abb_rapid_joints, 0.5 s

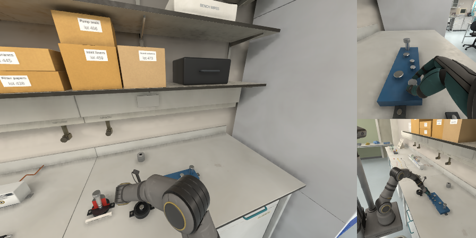R joints -16 27 20 103 116 -82 10, 499 73 41, 67 -25 -70, -35 -94 0, 7, tips 13 25 104, 13 52 105, 6 37 54. Torso joints 489. Base. Camera 28 129 600, 88 -30 -36, -32 -95 0
MoveAbsJ [-16.3,27.0,19.8,102.7,116.3,-82.0,10.1], vmax, fine, tool0;
g_MoveTo 6.9;
Set_thumb [12.6,24.7,104.0];
Set_index [12.9,51.9,104.9];
Set_middle [5.8,36.6,54.4];
Set_torso [488.6];
Set_base [0.0,0.0,0.0];

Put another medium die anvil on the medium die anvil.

MoveAbsJ [-21.8,17.7,26.1,114.2,115.5,-79.2,10.6], vmax, fine, tool0;
g_MoveTo 0.0;
Set_thumb [13.8,37.2,100.4];
Set_index [15.1,40.7,101.4];
Set_middle [5.7,37.1,53.3];
